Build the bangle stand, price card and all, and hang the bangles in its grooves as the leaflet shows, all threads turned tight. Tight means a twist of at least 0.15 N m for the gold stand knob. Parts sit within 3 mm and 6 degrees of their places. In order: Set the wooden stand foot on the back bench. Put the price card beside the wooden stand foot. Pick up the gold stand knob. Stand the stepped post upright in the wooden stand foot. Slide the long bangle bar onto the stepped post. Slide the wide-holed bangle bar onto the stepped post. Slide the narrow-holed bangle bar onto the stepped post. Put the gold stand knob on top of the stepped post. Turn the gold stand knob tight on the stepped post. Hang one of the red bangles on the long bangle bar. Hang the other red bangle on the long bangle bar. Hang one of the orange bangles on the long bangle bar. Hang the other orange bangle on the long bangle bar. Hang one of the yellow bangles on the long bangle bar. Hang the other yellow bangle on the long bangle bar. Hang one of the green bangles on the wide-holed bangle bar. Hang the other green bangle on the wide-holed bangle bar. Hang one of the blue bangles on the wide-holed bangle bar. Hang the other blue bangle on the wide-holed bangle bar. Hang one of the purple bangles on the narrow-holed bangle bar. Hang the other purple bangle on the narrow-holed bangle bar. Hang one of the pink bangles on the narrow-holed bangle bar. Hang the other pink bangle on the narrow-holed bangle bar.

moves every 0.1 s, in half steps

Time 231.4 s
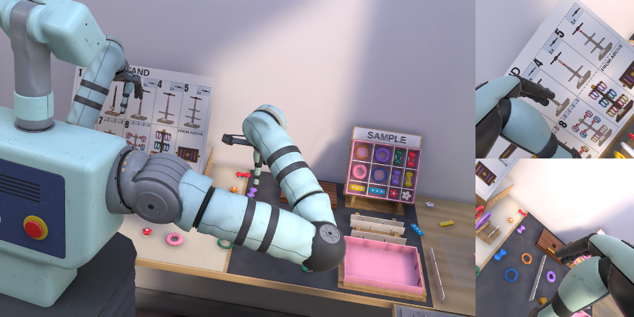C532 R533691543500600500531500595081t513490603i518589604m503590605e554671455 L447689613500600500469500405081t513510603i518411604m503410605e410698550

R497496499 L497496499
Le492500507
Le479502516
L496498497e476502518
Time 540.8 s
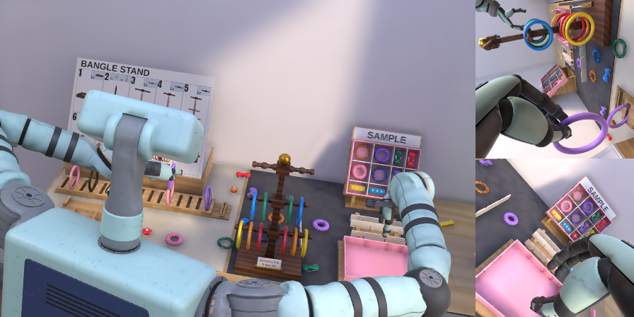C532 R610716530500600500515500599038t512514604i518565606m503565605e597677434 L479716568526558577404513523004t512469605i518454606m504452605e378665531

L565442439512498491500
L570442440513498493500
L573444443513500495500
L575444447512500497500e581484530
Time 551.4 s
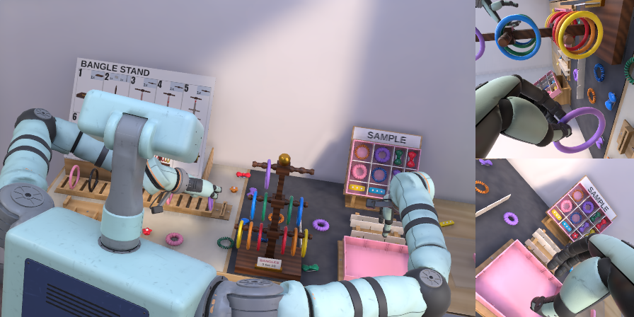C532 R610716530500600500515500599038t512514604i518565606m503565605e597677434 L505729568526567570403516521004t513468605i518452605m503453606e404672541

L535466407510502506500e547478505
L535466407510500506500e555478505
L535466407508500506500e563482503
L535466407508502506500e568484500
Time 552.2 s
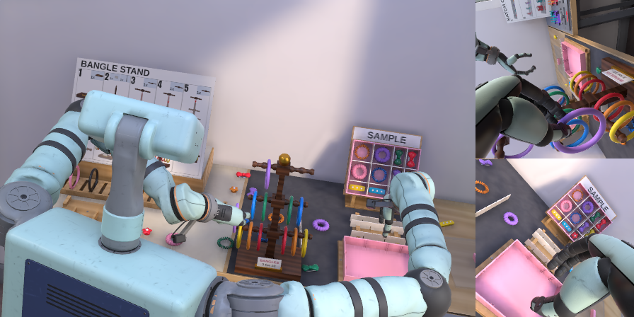C532 R610716530500600500515500599038t512514604i518565606m503565605e597677434 L521715527521558578403504523004t513468605i518452605m503453606e434663540

L572460448515502501500e591482469
L585460469516502498500e586484465
L591462484516502498500e577488463
L593460492518504498500e569490461
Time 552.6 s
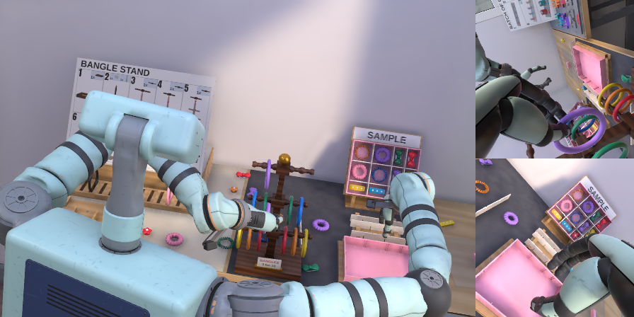C532 R610716530500600500515500599038t512514604i518565606m503565605e597677435 L540707519522549584403501525004t513468605i518452605m503453606e453659531

L592458496518504498500e564492458
L589458503516504496500e557492457
L577458520512502497500
L564458542508502498500
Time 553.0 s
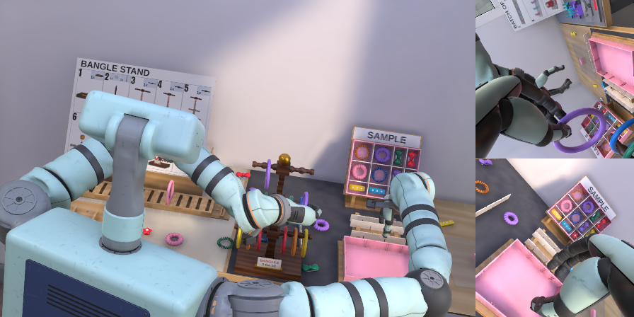C532 R610716530500600500515500599038t512514604i518565606m503565605e597677434 L560698520523539589403499526004t513468605i518452605m503453606e466657522

L551460558505502497500
L536462563
L513466561501500498500
L486470551
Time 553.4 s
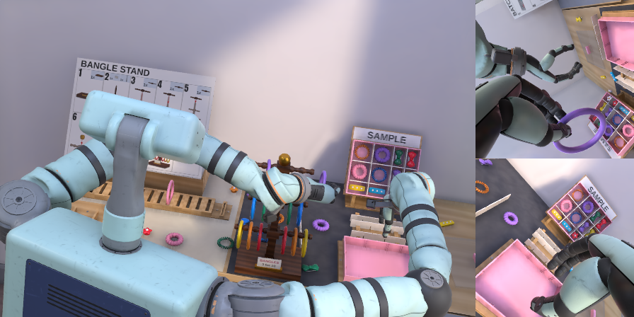C532 R610716530500600500515500599038t512514604i518565606m503565605e597677434 L569691533524537590403499526004t513468605i518452605m503453606e467656520

L455480534e460484528
L432492517500500498500e447486536
L432502508e450494533
L444508506
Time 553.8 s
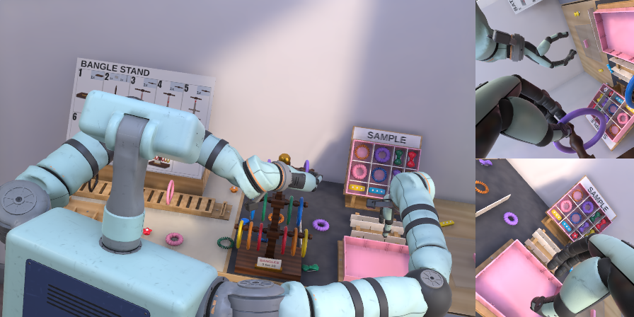C532 R610716530500600500515500599038t512514604i518565606m503565605e597677434 L557689537525537590404500526004t513468605i518452605m503453606e457652527

L468506504
hold
hold
L496498499
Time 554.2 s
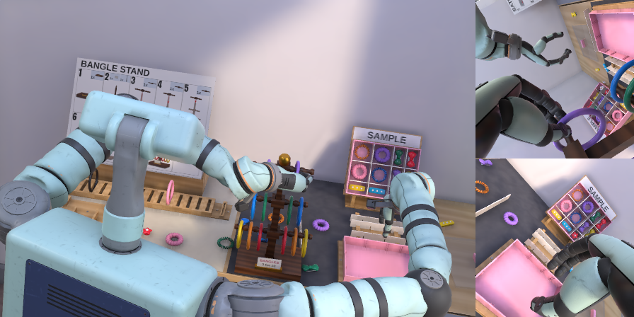C532 R610716530500600500515500599038t512514604i518565606m503565605e597677434 L554691538524537590403500526004t513468605i518452605m503453606e454653529

hold
L494500499499502496500
L491502498501504494500
L492504500501502496500
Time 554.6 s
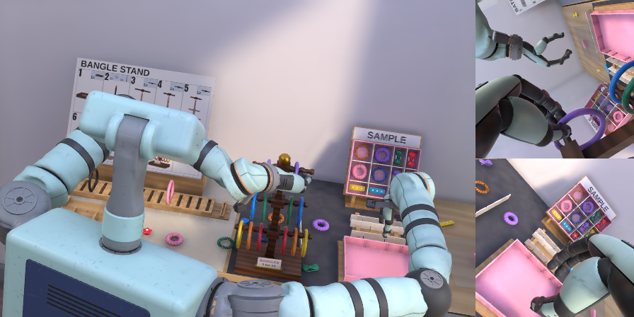C532 R610716530500600500515500599038t512514604i518565606m503565605e597677434 L553691538526536589404502527004t513468605i518452605m503453606e452654530

L496504499t500494498i499503499
Lt500498500i500501500m500501500
Lt500501500i500499500m500499500
Lt500501500i500499500m500499500
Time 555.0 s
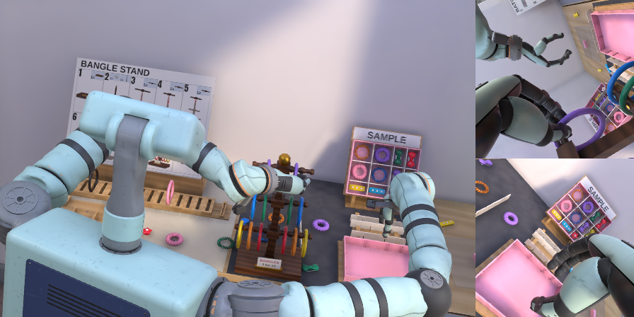C532 R610716530500600500515500599038t512514604i518565606m503565605e597677434 L553692538527536589404503527005t513469605i518451605m503452606e452655531

Lt500502500i500498500m500498500
Lt500502500i500497500m500497500
Lt500505500i500495500m500495500
Li500497500m500496499
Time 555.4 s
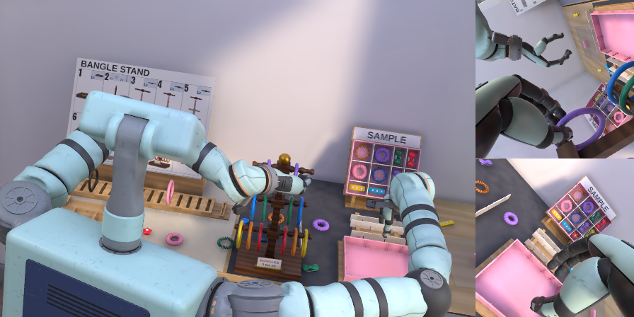C532 R610716530500600500515500599038t512514604i518565606m503565605e597677434 L553692538527536589404503528010t513471605i518449605m503449606e452655531

Lt500503499i500499500m500498499
hold
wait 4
Lt500499500
hold
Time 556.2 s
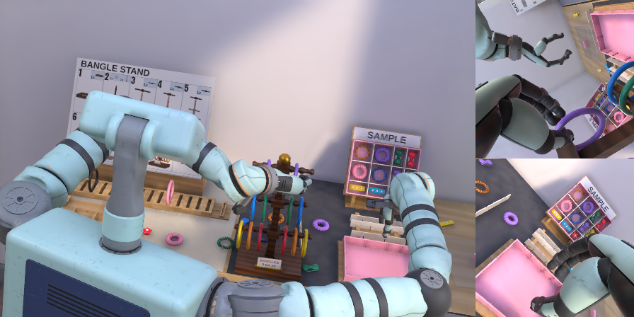C532 R610716530500600500515500599038t512514604i518565606m503565605e597677434 L553692538527536589404503528015t513475604i518447605m503447605e452655531

L494496499
hold
hold
hold
L493488471
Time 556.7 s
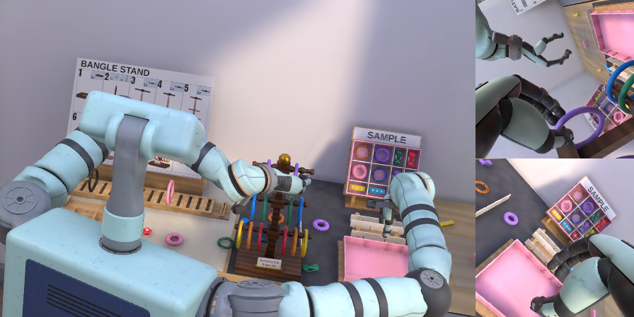C532 R610716530500600500515500599038t512514604i518565606m503565605e597677434 L552692538527536589404503528015t513474604i518447605m503447605e452655531

L483484448500502498500t500499500i500501500m500502500
L454506464497510495500t500497500m500501500
L422536494493518489500t500499500m500501500e422530542
L407554514491520488500t500498500i500501500m500501500e396544548
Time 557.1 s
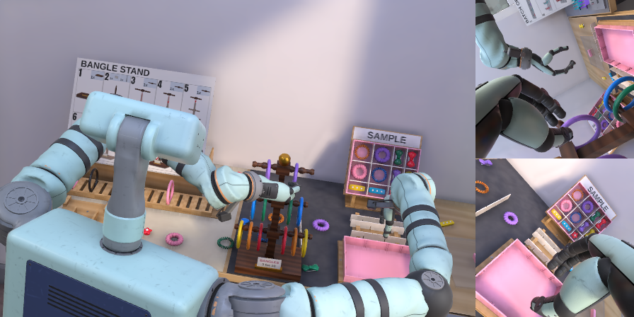C532 R610716530500600500515500599038t512514604i518565606m503565605e597677434 L546693531532537587406506533012t513473604i518448605m503448605e444657535

L404558521491520488500t500495498i500504499m500502499e385556543
L406560521491522488500t500499500i500501500m500501500e381562529
L408558518491522488500t500502501e376560516
L408558518491522488500i500498501m500499501
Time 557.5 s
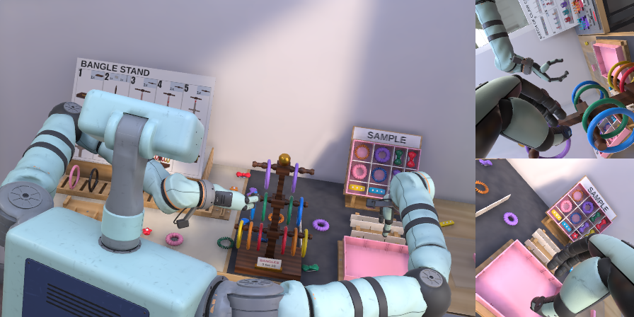C532 R610716531500600500515500599038t512514604i518565606m503565605e597677434 L524708536551539577414519548009t513471604i518450605m503449605e418669542

L406560521491522488500
L405560523491520490500
L405558525492520492500
L405548531493514496500e387560449
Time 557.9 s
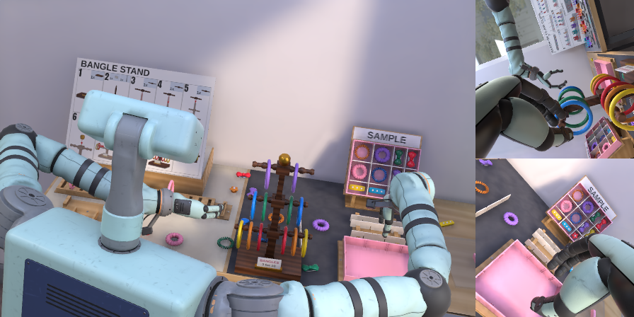C532 R610716530500600500515500599038t512514604i518565606m503565605e597677434 L504720540566539565425529559012t513473605i518448606m503448606e390684537

L402536538494504499500e397546443
L404524544495496505500e409534440
L407516549494492508500e423540437
L409512551494490510500
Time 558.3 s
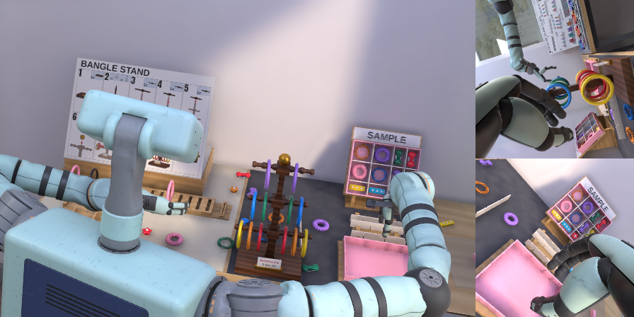C532 R610715530500600500515500599038t512514604i518565606m503565605e597677434 L484727550564544563423530557012t513473605i518448606m503448606e369692524

L406512554495488512500
L404510554496488509500
L406510554496488507500
L408510553496488507500
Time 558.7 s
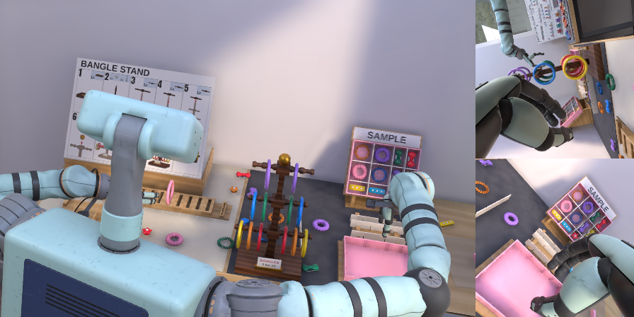C532 R609716530500600500515500599038t512514604i518565606m503565605e597677434 L463730562555552566417526549012t513473605i518448606m503448606e358702509

L410510553494490510500
L409508551494490510500
L410508553496488509500
L410508553496488509500e491496490
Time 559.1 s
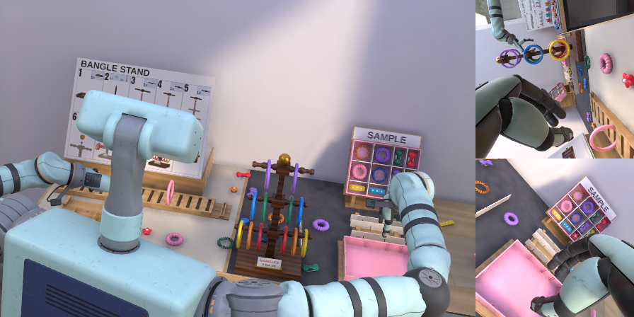C532 R609716530500600500515500599038t512514604i518565606m503565605e597677435 L442733574546558567412521542012t513473605i518448606m503448606e353701503

L410508553494488510500
L409510551494488510500
L410508553496488509500
L410508553496488509500
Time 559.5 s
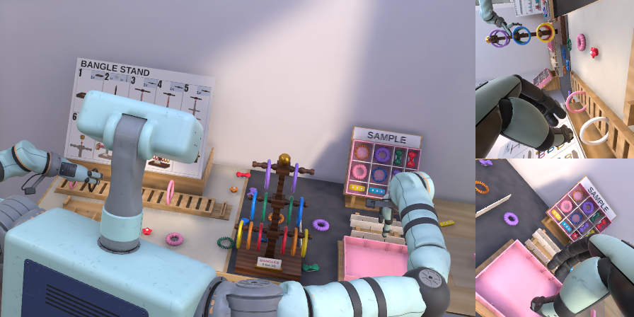C532 R609716530500600500515500599038t512514604i518565606m503565605e597677435 L422736586536564568407516533012t513473605i518448606m503448606e352699502

L410508553494488510500
L412510554495490512500
L421514554496490509500
L451528551498492507500
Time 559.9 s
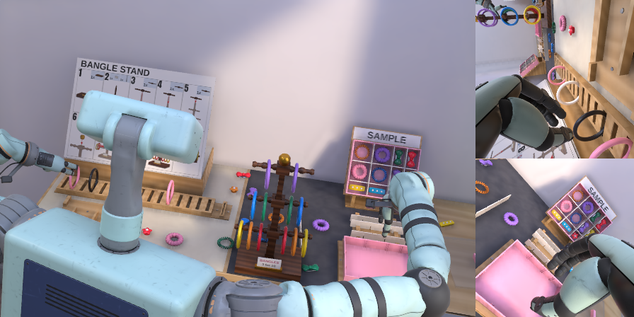C532 R609716530500600500515500599038t512514604i518565606m503565605e597677435 L402739599526569567404511526012t513473605i518448606m503448606e354697507

L484538543
L500524527
hold
hold
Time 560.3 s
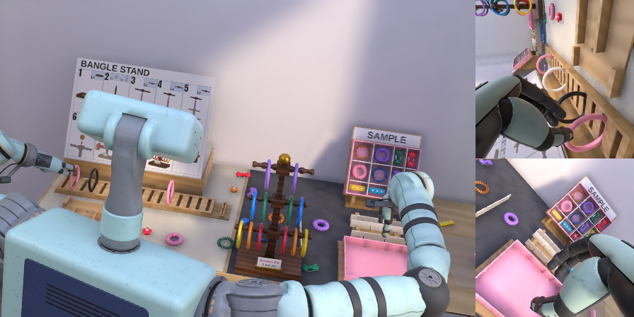C532 R609716531500600500515500599038t512514604i518565606m503565605e597677435 L400745605524570567403510524012t513473605i518448606m503448606e360701512

hold
hold
hold
L504498499
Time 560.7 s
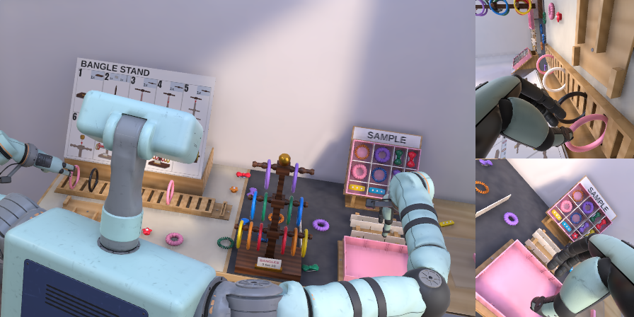C532 R609716530500600500515500599038t512514604i518565606m503565605e597677435 L400745605524570567403509524012t513473605i518448606m503448606e360701512

L505498497
L503496497
hold
hold
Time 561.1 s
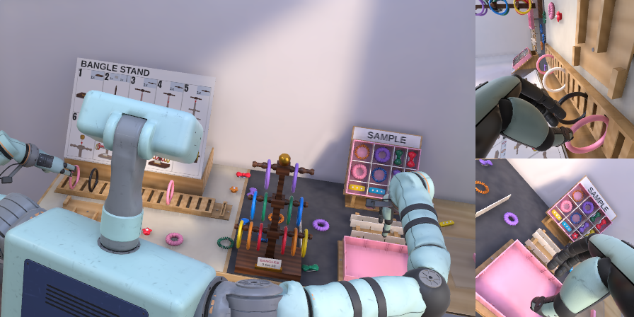C532 R609716530500600500515500599038t512514604i518565606m503565605e597677435 L401745605524570567403509524012t513473605i518448606m503448606e360701512

L509514512
L516528525500498500500
L513520521
L504506509
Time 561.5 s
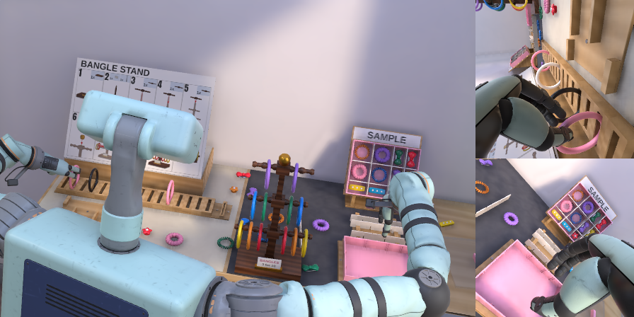C532 R609716531500600500515500599038t512514604i518565606m503565605e597677435 L403749609523570567403510524012t513473605i518448606m503448606e365704516

L500498500500500502500
hold
hold
hold
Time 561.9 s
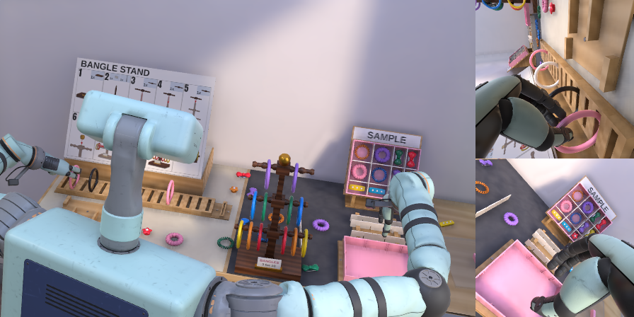C532 R609715530500600500515500599038t512514604i518565606m503565605e597677434 L403750610523570567403509524012t513473605i518448606m503448606e365704517

Lt500494500i500506500m500506500
hold
L499496496t500494500i500507500m500506500
Lt500498499i500503499m500502499
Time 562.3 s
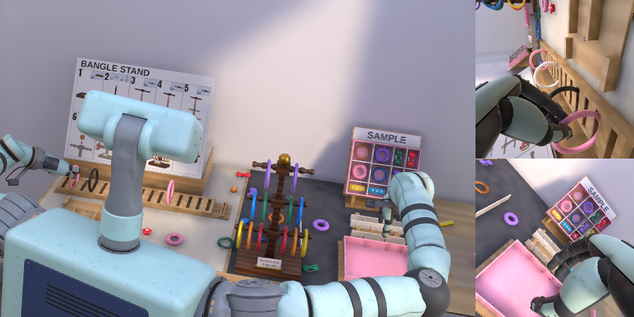C532 R609716530500600500515500599038t512514604i518565606m503565605e597677434 L403750610523570567403509524005t513470606i518453606m503453606e365704517

Lt501493497i500504498m500502498
Lt501490496i499505497
Li499504498
L501494498i499505498m501503499
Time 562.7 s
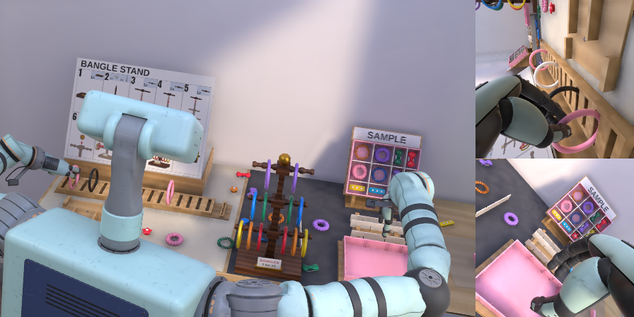C532 R609716531500600500515500599038t512514604i518565606m503565605e597677434 L403750610523570567403509524004t513469604i517453605m503452605e365704517

L501490498t500492498
L500484498
L499472496
L501460494
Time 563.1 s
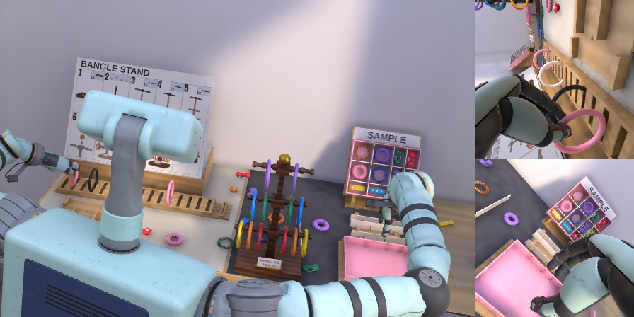C532 R609716531500600500515500599038t512514604i518565606m503565605e597677434 L403746609523570567403509523004t513469605i517453605m504452606e364702516

L497456480
L494456458
L493456444
L491458438
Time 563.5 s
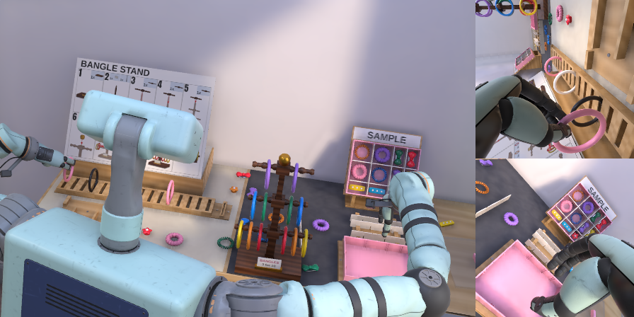C532 R609715530500600500515500599038t512514604i518565606m503565605e597677434 L401737601522570568403508523004t513469605i517453605m504452606e356695509

L494470450e471480464
L498486476
L501496494
hold
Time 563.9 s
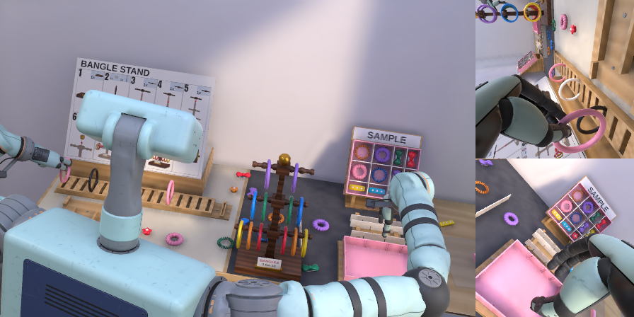C532 R609716530500600500515500599038t512514604i518565606m503565605e597677435 L401734596523570568403509523004t513469605i517453605m504452606e351692504

hold
hold
L499494496
L499494494
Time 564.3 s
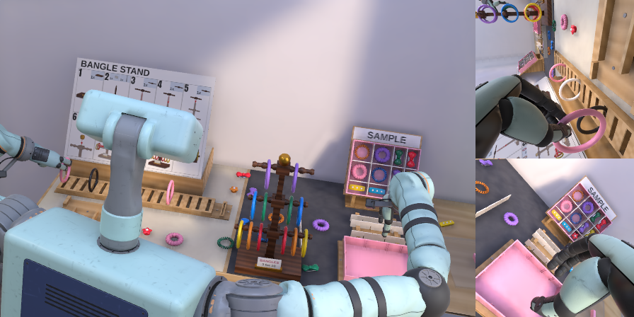C532 R609715530500600500515500599038t512514604i518565606m503565605e597677435 L401734596523570567403509524004t513469605i517453605m504452606e351692504

hold
L499496496
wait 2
L539488482504498491500
L581478468508496484500
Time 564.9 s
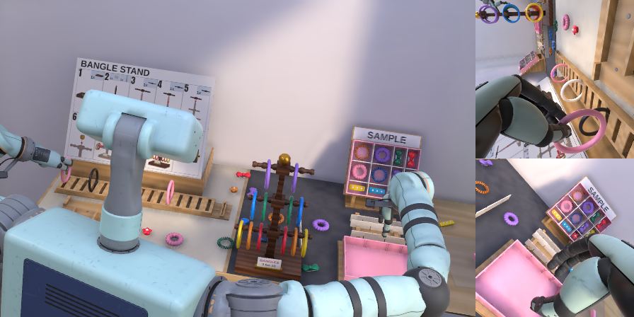C532 R609716531500600500515500599038t512514604i518565606m503565605e597677435 L404733594524569568403511523004t513469605i517453605m504452606e350693503

L594474465512496483500
L594474465512496481500
L594476465512496481500
L594476465512496481500
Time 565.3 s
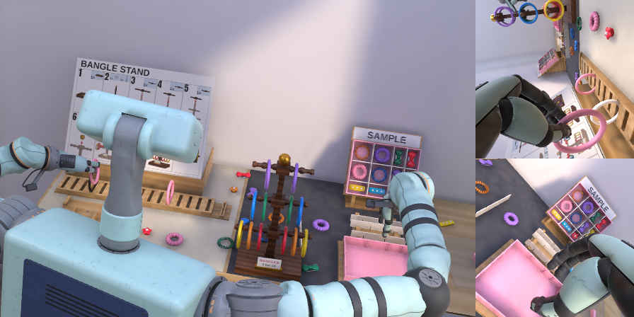C532 R609716530500600500515500599038t512514604i518565606m503565605e597677435 L425728587530559575405522521004t513469605i517453605m504452606e350696501

L596476464513496478500
L596476462514498480500
L596474464512498481500
L598474464512498481500
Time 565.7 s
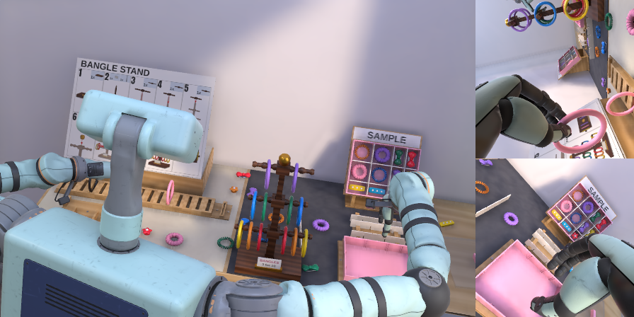C532 R609716530500600500515500599038t512514604i518565606m503565605e597677435 L446724580536548580408534520004t513469605i517453605m504452606e353695506

L596472462510498483500
L593468461509498487500
L589462460
L585456459501500504500
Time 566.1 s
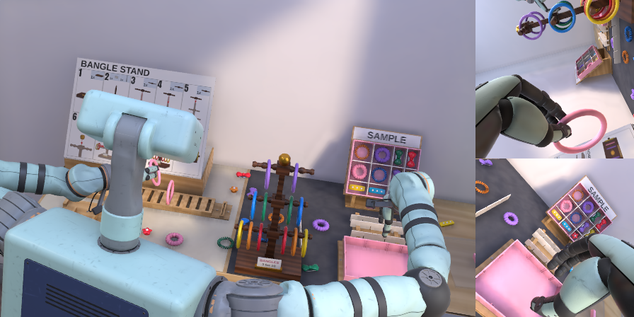C532 R609716531500600500515500599038t512514604i518565606m503565605e597677435 L467717572538539584412542521004t513469605i517453605m504452606e362689518

L582452457497502513500
L579448454494504518500
L579446454492504518500
L577446454492504518500e578448551
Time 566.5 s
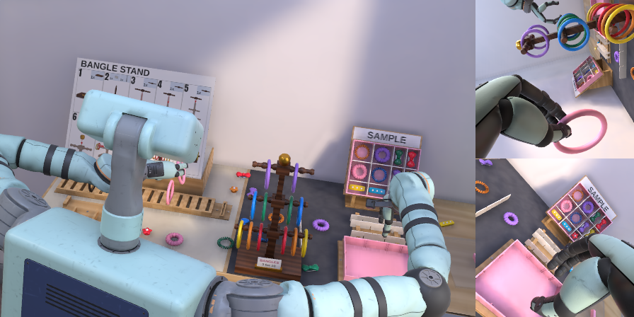C532 R610716530500600500515500599038t512514604i518565606m503565605e597677434 L485707562535546582408532521004t513469605i517453605m504452606e376679530

L577446454494504518500e588446547
L579446454494504518500
L579446454492504518500
L577446454492504518500
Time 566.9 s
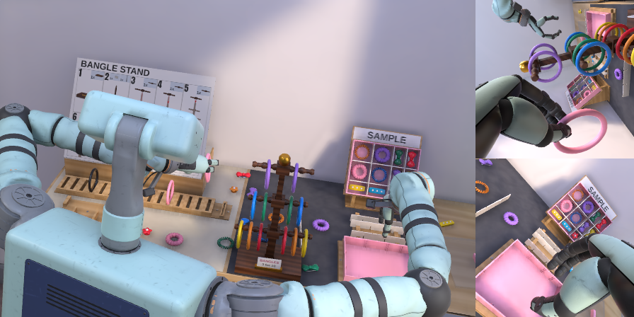C532 R610716530500600500515500599038t512514604i518565606m503565605e597677434 L502696552530554579405519523004t513469605i517453605m504452606e396667539

L579448454494504516500
L580452456495502514500
L577468469496502509500e594462498
L572484482
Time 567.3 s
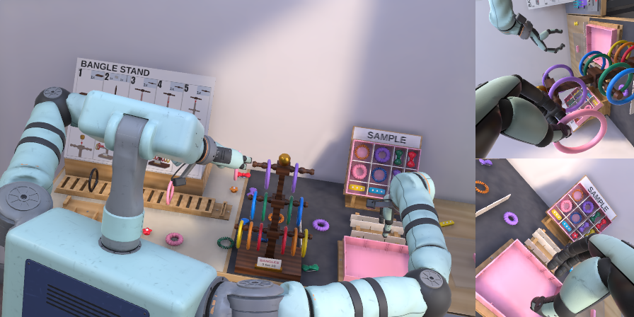C532 R610716530500600500515500599038t512514604i518565606m503565605e597677434 L520687544525559577403509524004t513469605i517453605m504452606e418657540

L559498490
L546508493500500500500
L524506496
Lt502492498i500505499
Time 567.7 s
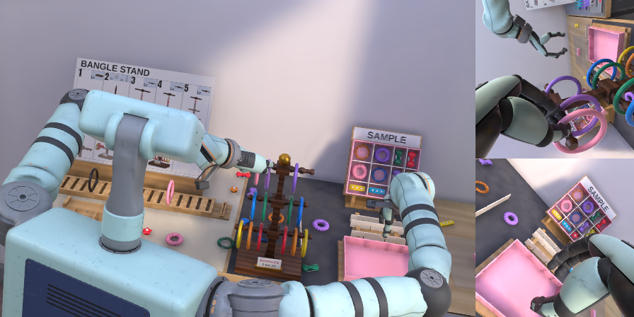C532 R610716530500600500515500599038t512514604i518565606m503565605e597677434 L531688542524560576403508524004t513469605i517453605m504452606e429657539

hold
L496496499
hold
hold
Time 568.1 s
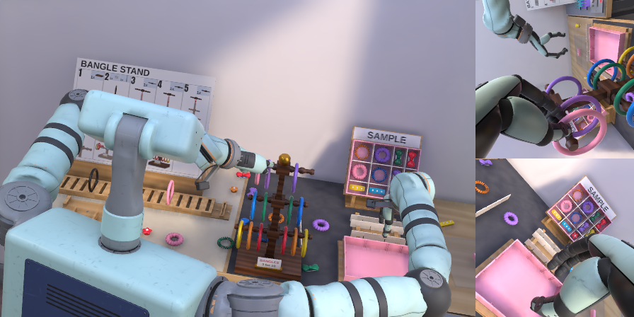C532 R610716530500600500515500599038t512514604i518565606m503565605e597677434 L531688542524560576403509524004t514468605i518452606m504452606e429657539

L498498500
L497498503
hold
L496498499
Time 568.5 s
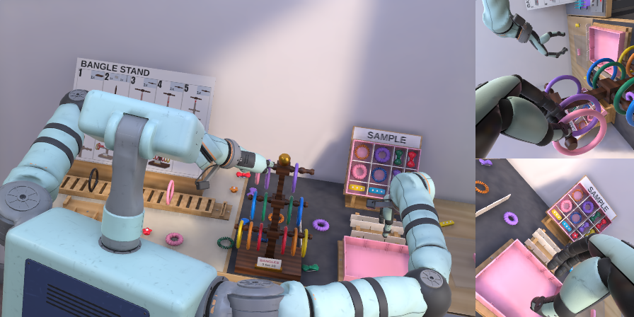C532 R610716530500600500515500599038t512514604i518565606m503565605e597677434 L531689543524560576403509524003t514468605i518452606m504452606e429657539

hold
hold
L495500495500506498500
L492502494500512498500t500492497
L495504495500510498500
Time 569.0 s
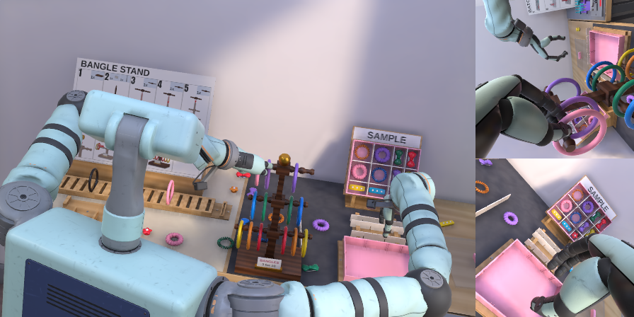C532 R610716530500600500515500599038t512514604i518565606m503565605e597677434 L531689542528560575405510528003t513468605i518452606m504452606e427659540

L498504499t500494498i500504498m500503499
Lt500498500i500501500m500501500
L498498499t500501500i500499500m500499500
Lt500501500i500499500m500499500
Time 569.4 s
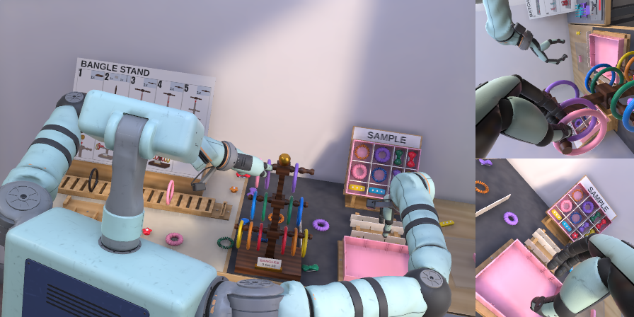C532 R610716530500600500515500599038t512514604i518565606m503565605e597677434 L531690542530560575405510530005t513469605i518451606m504452606e426660540

Lt500502500i500498500m500498500
Lt500502500i500497500m500497500
Lt500503500i500496500m500496500
Li500498500m500498500
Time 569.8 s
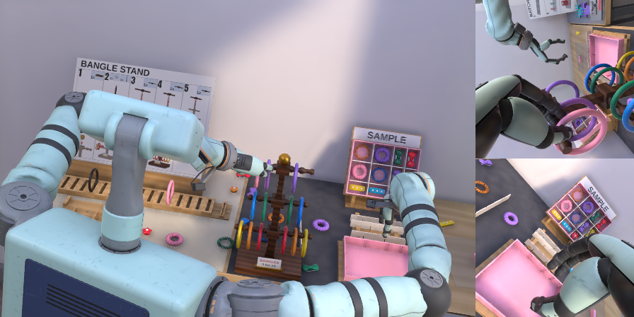C532 R610716530500600500515500599038t512514604i518565606m503565605e597677434 L531690542530560575405510530011t513472605i518448606m504449606e426660540

Lm500500499
Li500501499
hold
hold
Lt500500499
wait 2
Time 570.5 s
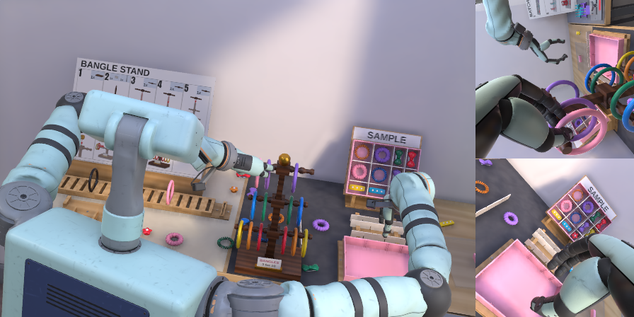C532 R610716530500600500515500599038t512514604i518565606m503565605e597677434 L531690542530560575405510530012t513473604i518449605m504449605e426660540

L492480475
L484468459
L455492484499498502500
L429528519495496503500
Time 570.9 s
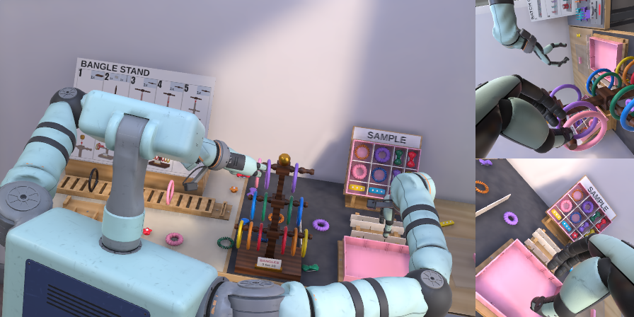C532 R610716530500600500515500599038t512514604i518565606m503565605e597677434 L524689538528561574405510529012t513473604i518449605m504449605e423657540

L420548544493496504500
L423554556495496503500
L430558560495496503500
L437558561e435528493
